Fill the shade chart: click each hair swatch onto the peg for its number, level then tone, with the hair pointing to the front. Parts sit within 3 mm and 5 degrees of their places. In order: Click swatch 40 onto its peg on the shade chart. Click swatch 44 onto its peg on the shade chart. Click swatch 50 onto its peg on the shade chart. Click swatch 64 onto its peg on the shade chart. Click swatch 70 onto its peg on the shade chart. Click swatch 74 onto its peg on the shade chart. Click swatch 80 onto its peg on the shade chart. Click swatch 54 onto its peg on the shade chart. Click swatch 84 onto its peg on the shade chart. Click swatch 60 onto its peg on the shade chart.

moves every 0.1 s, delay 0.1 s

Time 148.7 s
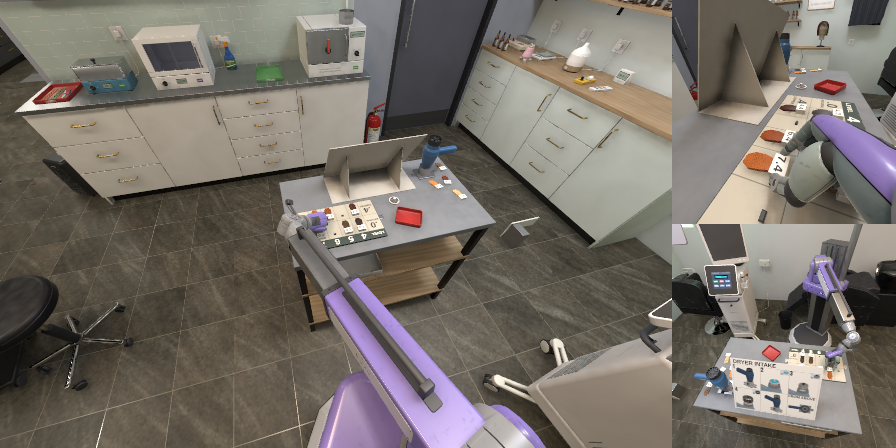C550 R481697422485579560597499525009t514527622i515571623m507532570r492529564l483531556e475654361 E520550

Rt500500499i500501500r501500500
Rt500499499i500502500
Rt501496500i501505500m500500503r499500503l500500502
Rt501493500i500504500m500501507r499499505l500500506
Rt501496501i500502500m500501506r499501509l499500510
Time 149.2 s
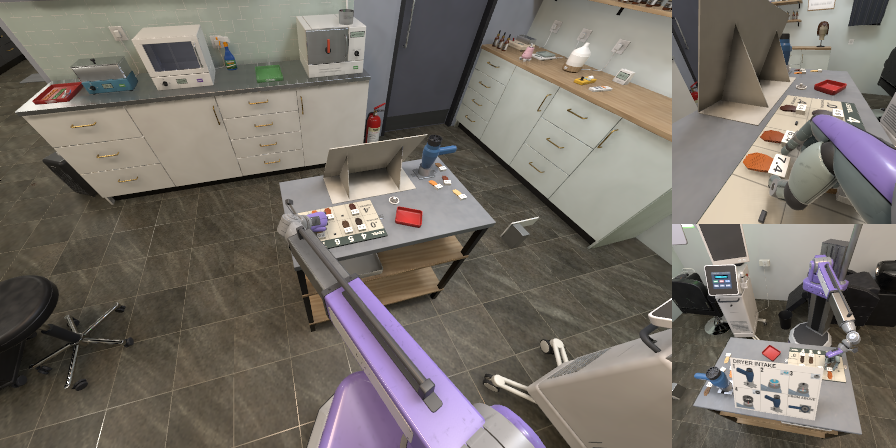C550 R481697422485579560597499525015t514524621i515575623m507532572r493529566l483531558e475654361 E520550

Rt500499500i500499500m500503510l500500505
Ri500498500m500502506l500500505
Rt500501500i500497500m500502506r499501503l500500504
Ri500497500r499501503l500501502
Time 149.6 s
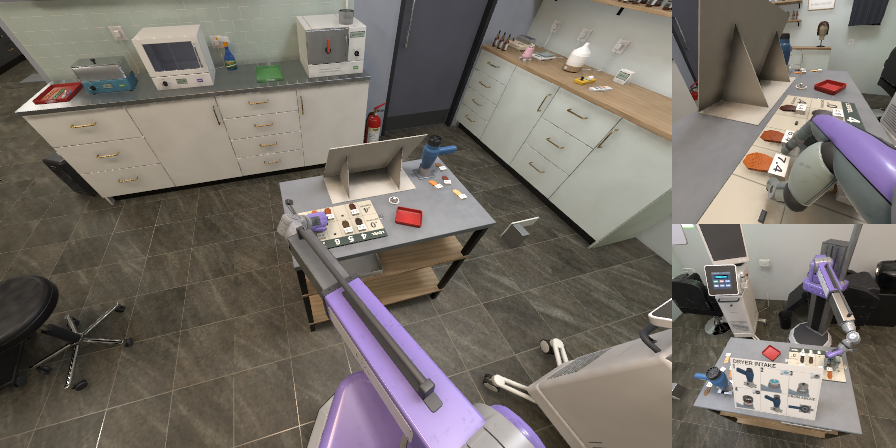C550 R481697422485579560597499525018t515522622i515575623m507535582r492530574l482531566e475654361 E520550

Rm499501503l500501502
Rm499501503r500501502l500501502
R501495499
R502484499m500501502l500501502
R510475498l500501502
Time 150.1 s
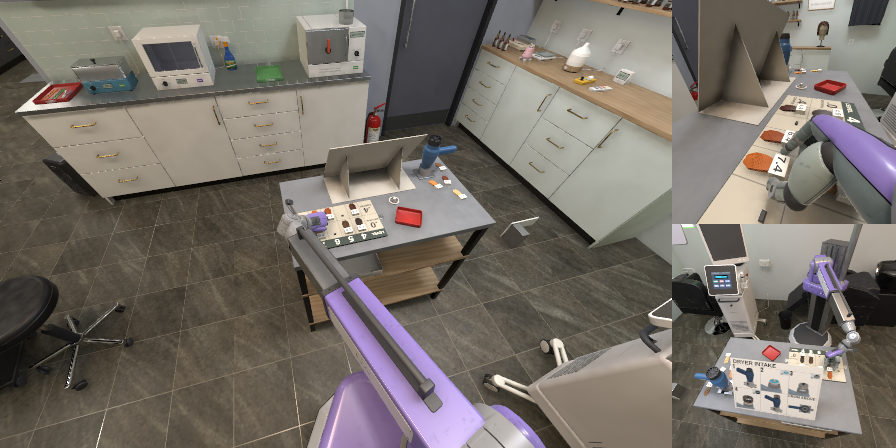C550 R481697422485579560597499525018t515522622i515573623m506536586r491531578l482532569e475654361 E520550

R527472496
R544476494
R553483492
R557490492
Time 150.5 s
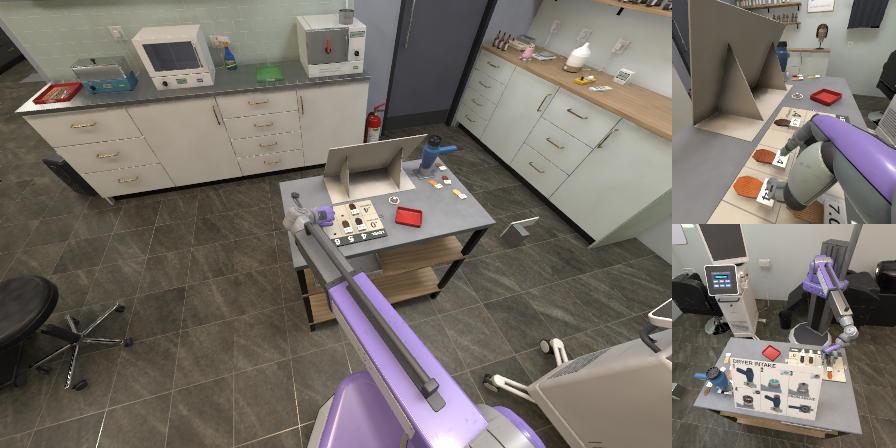C550 R490687421485579560597499525018t515522622i515573623m506536587r491531578l482532570e483645359 E520550

R558494492
R559496492
R559497491
R559498491
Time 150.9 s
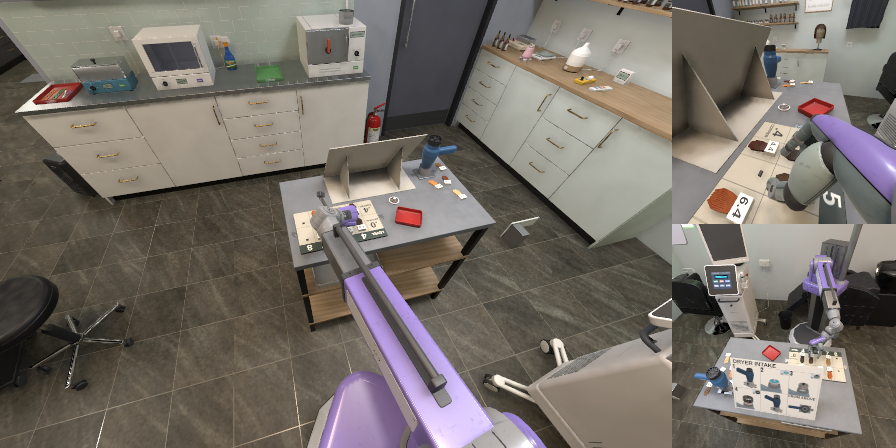C550 R512684418485579560597500525018t515522622i515573623m506536587r491531578l482532570e503642355 E520550

R559498491
R558498491
R558497491
R558497491
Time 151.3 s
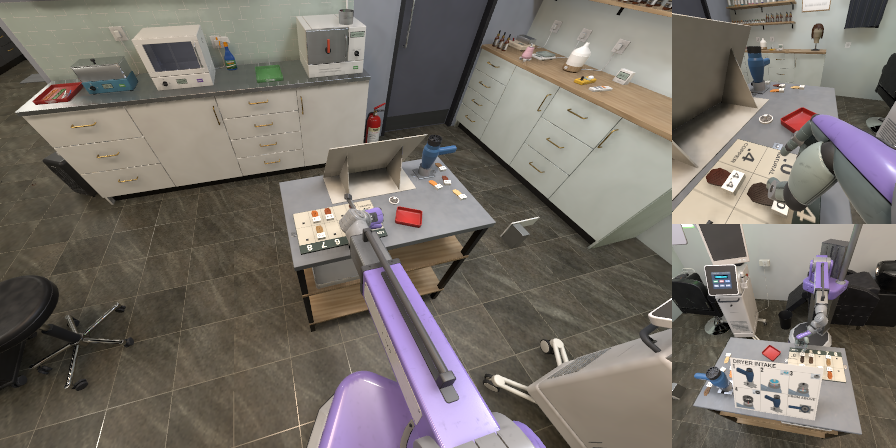C550 R535684415485579560597500526018t515522622i515573623m506536587r491531578l482532570e523642351 E520550

R558497492
R558497492
R558498492
R558498491
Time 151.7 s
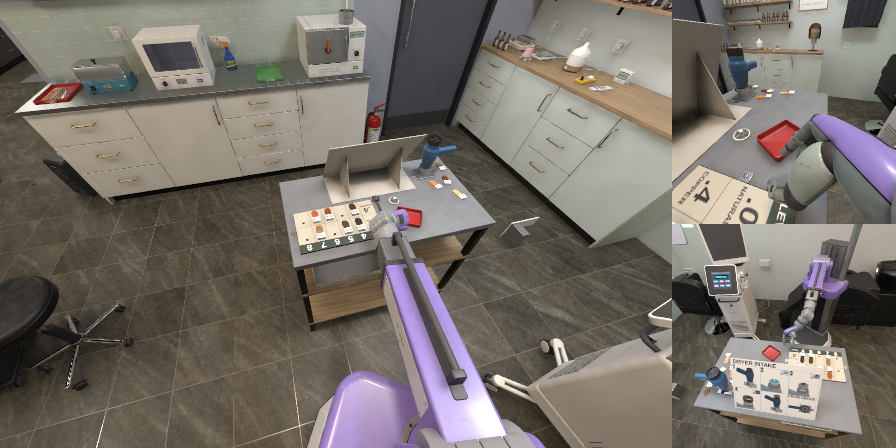C550 R558683411485579560597500526018t515522622i515573623m506536587r491531578l482532570e542641347 E520550

R559497491
R558497491
R557497491
R552498492
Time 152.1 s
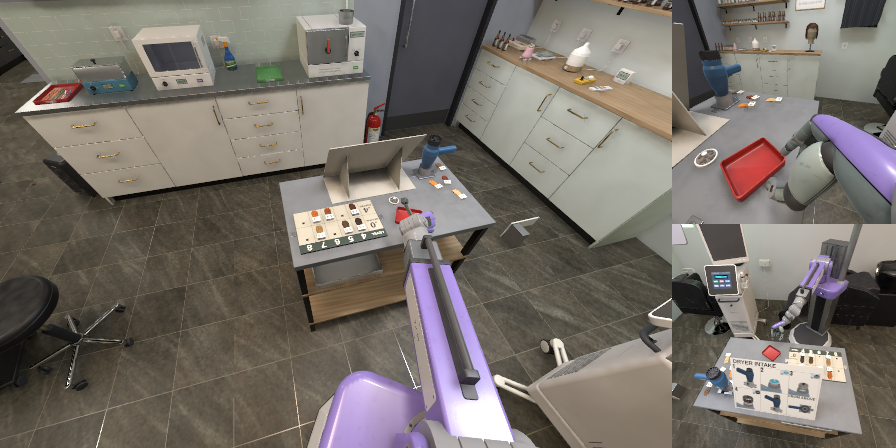C550 R581683408485579560597500526018t515522622i515572623m506536587r491531578l482532570e560640344 E520550

R545498493
R536499494
R525499496
R515499497
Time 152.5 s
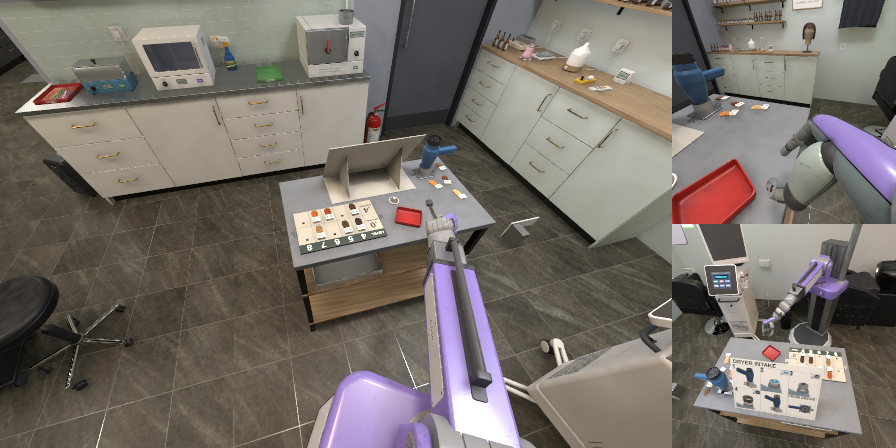C550 R599682406485579560597500525018t515522622i515572623m506536587r491531578l482532570e575640342 E520550

R507499498
hold
hold
hold
hold
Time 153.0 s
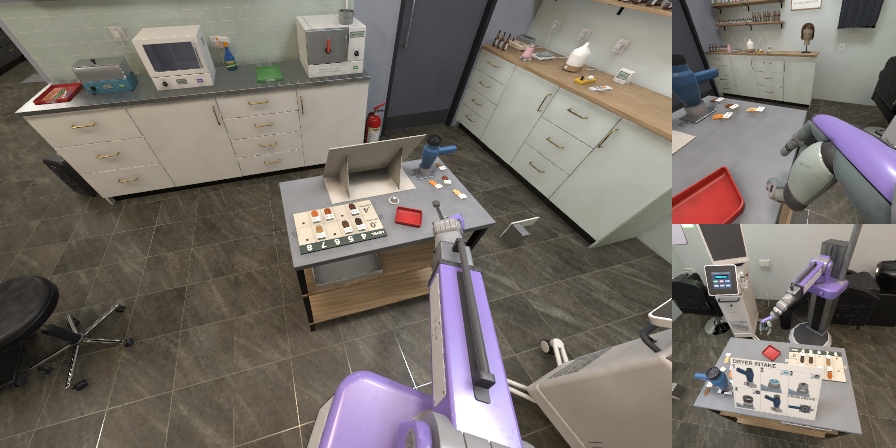C550 R603682405485579560597499525018t515522622i515572623m506536587r491531578l482532570e578640341 E520550

hold
hold
R500500499
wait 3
B502499500
B508497500
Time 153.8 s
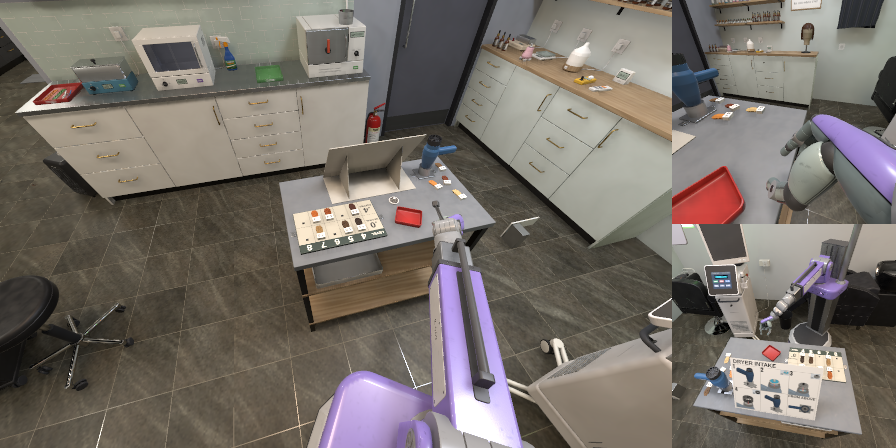C550 R603683405485579560597499525018t515522622i515572623m506536587r491531578l482532570e578641341 E520550

B519493500
B530489500
B539485500
B547481500
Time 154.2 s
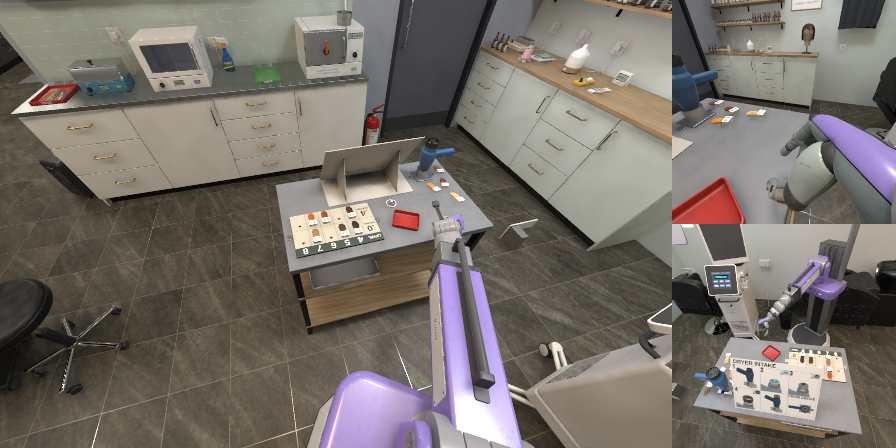C550 R603682405485579560597499525018t515522622i515572623m506536587r491531578l482532570e578641342 E520550

B554479500
B559478500
B559477500
B559477500
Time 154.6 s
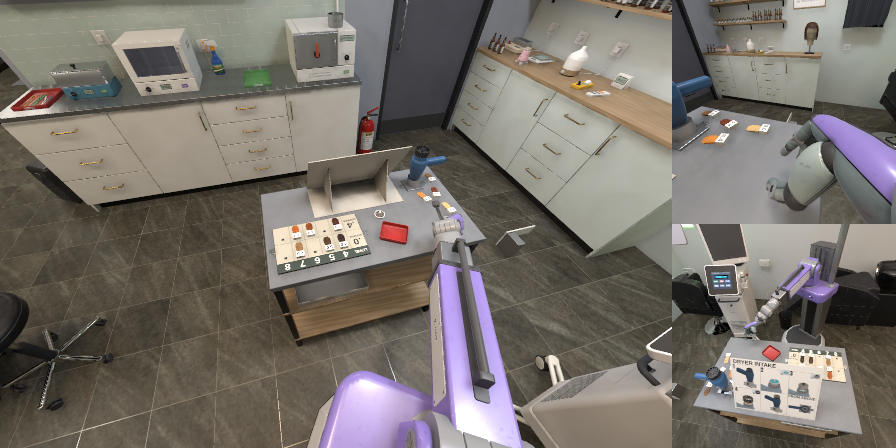C550 R603683405485579560597499525018t515522622i515572623m506536587r491531578l482532570e578641342 E520550

B557478500
B552480500
B545483501
B535487501
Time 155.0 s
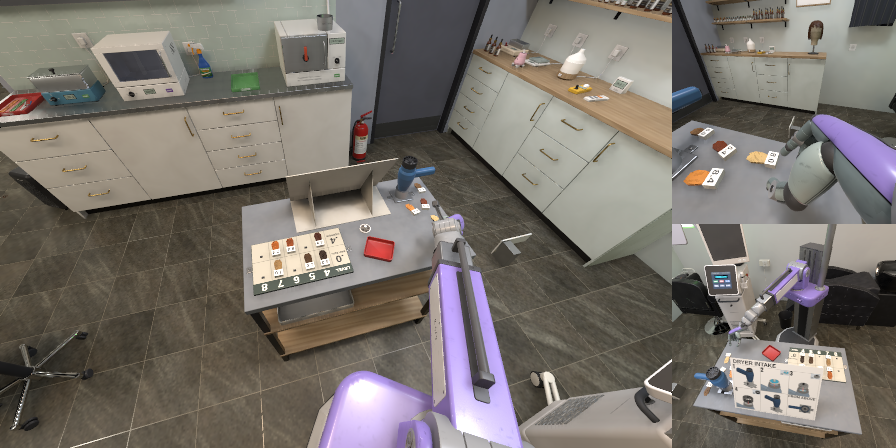C550 R603683405485579560597499525018t515522622i515572623m506536587r491531578l482532570e577641341 E520550

B526490500
B515494500
hold
hold
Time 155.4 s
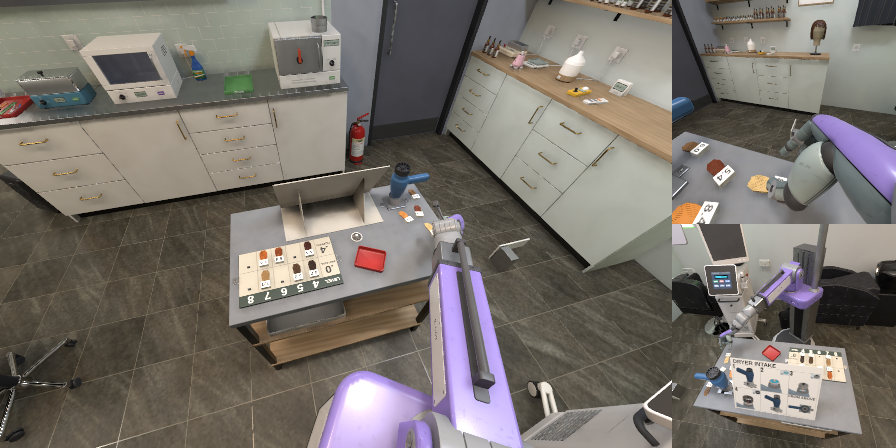C550 R602683404485579560597499525018t515522622i515572623m506536587r491531578l482532570e577640340 E520550

hold
hold
R500502495500499500500t500499500i500501500
R500504490500497500500t500496500i500505500
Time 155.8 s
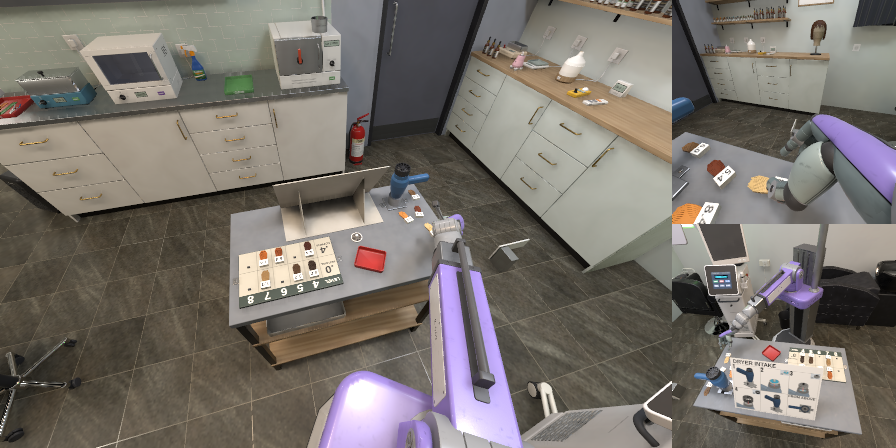C550 R603683405485579560597499525018t515522622i515572623m506536587r491531578l482532570e578641341 E520550

R500506487499493500500
R501508488498489500500
R501508490497487500500
R501508491498488500500
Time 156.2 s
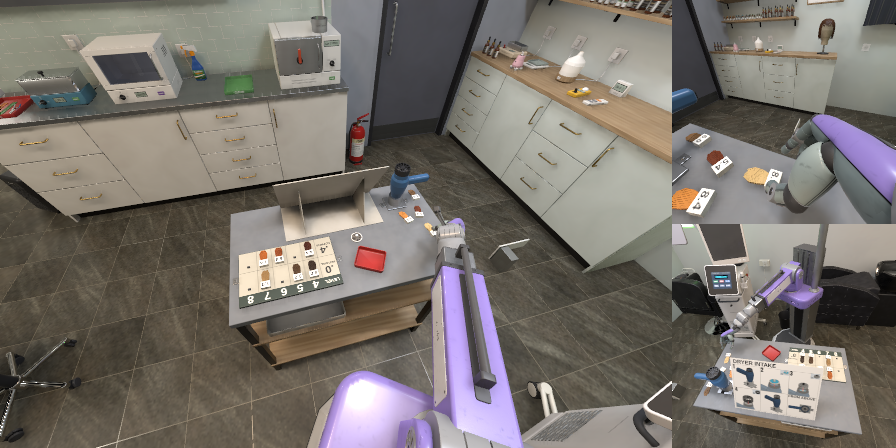C550 R603685401480580557594499533024t515519622i515577623m506537587r491531578l482532570e580642337 E520550

R501508493499493500500
R500508495
hold
hold
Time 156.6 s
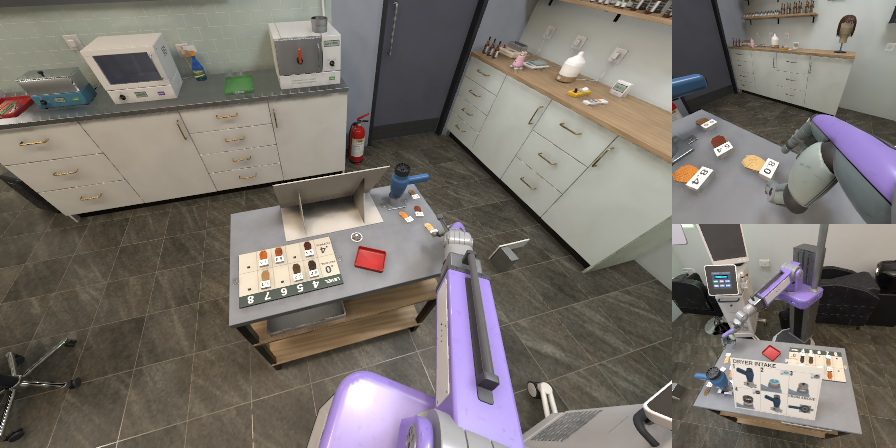C550 R602689398474581553590500543024t515518622i515577623m506537587r491531578l482532570e583644334 E520550

hold
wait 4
R501504506500502500500
R501509513500505500500
R501514518500507500500
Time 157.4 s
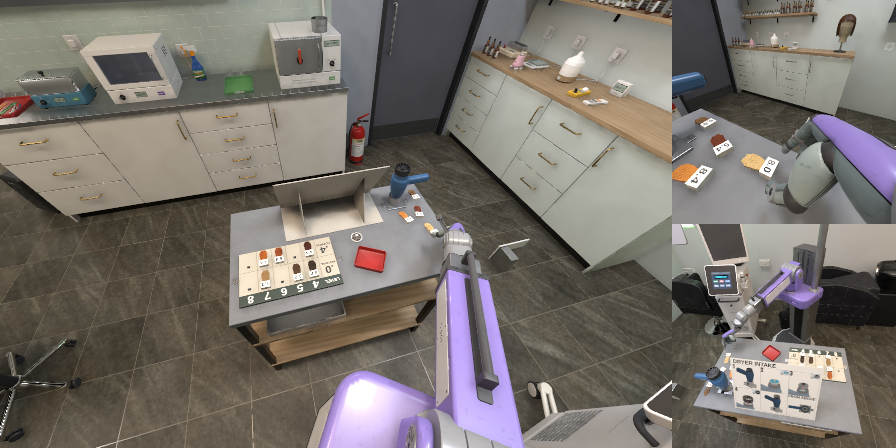C550 R602690399475581553591500542024t515518622i515577623m506537587r491531578l482532570e583645335 E520550

R501516517500507500500t500503500i500497500
R501517511500505500500t500506500i500496500r500500499
R501515505500503500500t501514498i501488499m500498497r500499496l501499498
R500512500t500501500i500499500m500499500r500500499l500500501
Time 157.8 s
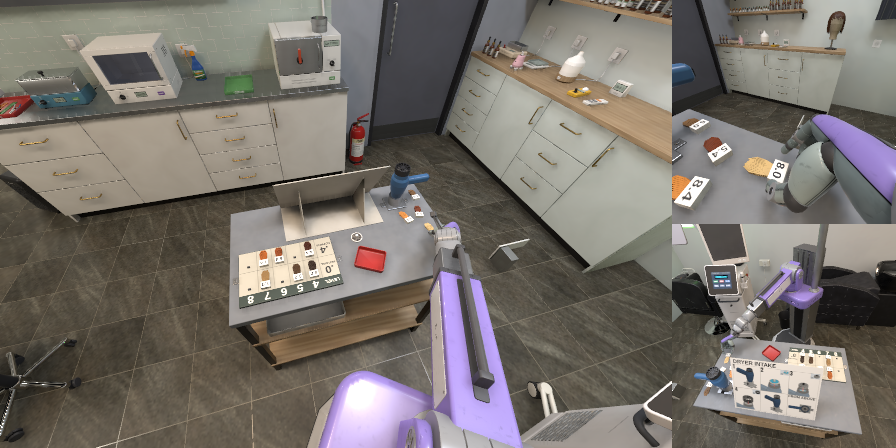C550 R603696406479581555594500535020t515521622i515575623m506537587r491531578l482532570e581651342 E520550

R500508499t500497500m500500501
R500505499t499493501i499505500
hold
Rt500499500
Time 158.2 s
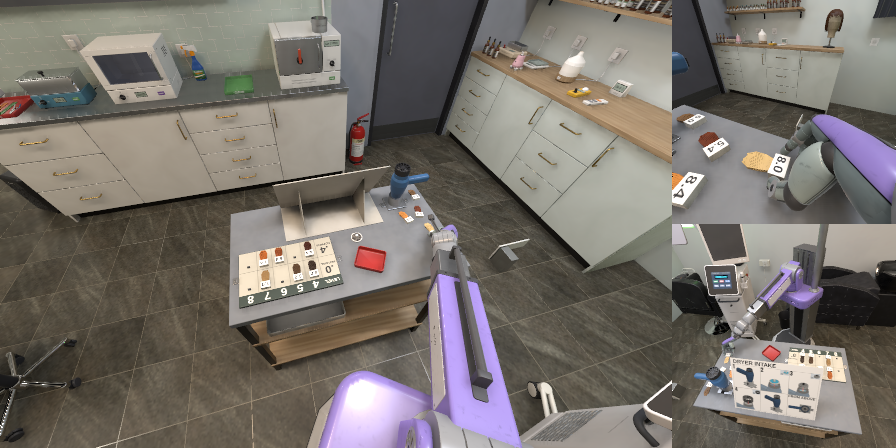C550 R603700406480581555594500534018t515522622i515573623m506536587r491531578l482532570e581654343 E520550

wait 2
Rt500504500i500498500
R501498499t500505500i500496500
hold
Rt500503500i500497500
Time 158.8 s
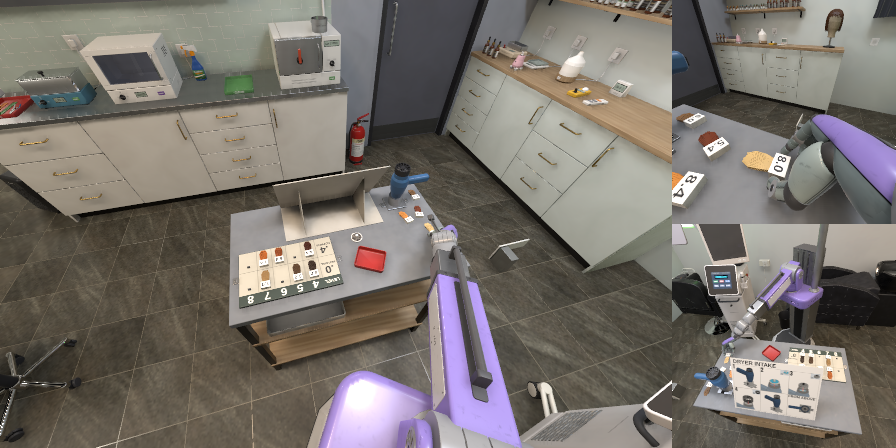C550 R603700406480581555594500534015t515524622i515572623m506536587r491531578l481532570e581654343 E520550

Rt501505499i501495500m500500499l501500500
Rt502519494i503481496m500499496r500499496l501500497
Rt503529488i504470491m500498496l502499496
Rt502524491i503475493m500498496r500499496
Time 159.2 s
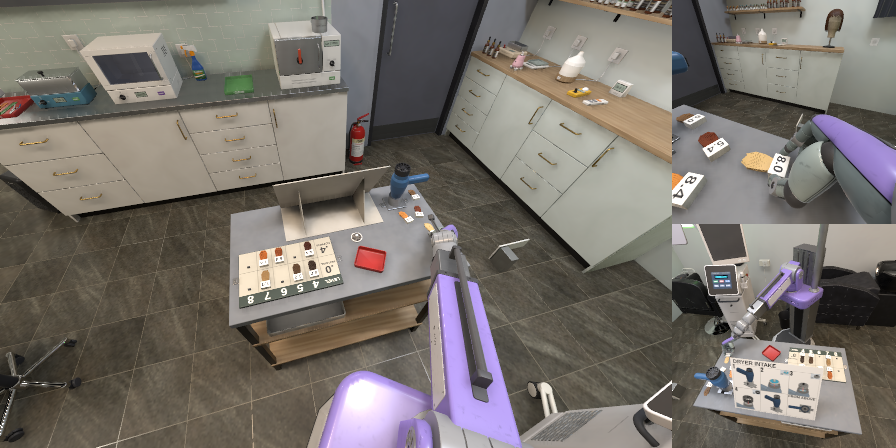C550 R603700406480581555594500534011t515527622i516569623m506536586r491531577l482532570e581654343 E520550

Rt504534484i506465487m500498496r500499496l502500496
Rt505537481i507462484m500498496r500499496l501499496
Rt506540479i508458482m500499496r500499496l501499496
Rm500499496r500499496l501499496
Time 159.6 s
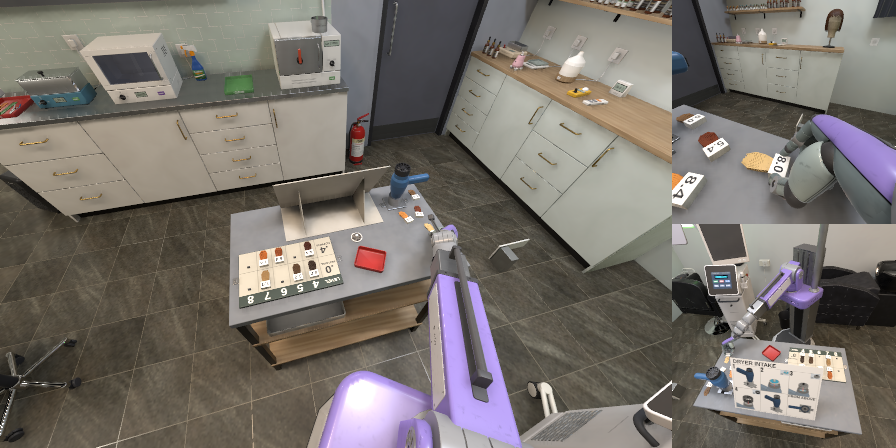C550 R603700406480581555594500534008t515528621i515568623m506534581r492530573l483531564e581654343 E520550

Rm501499496r500499496l501500496
Rt505539479m501499496r500499496
Ri508457481m500499496r500499496l500500498
R500497499m500499496r500500496l500501498
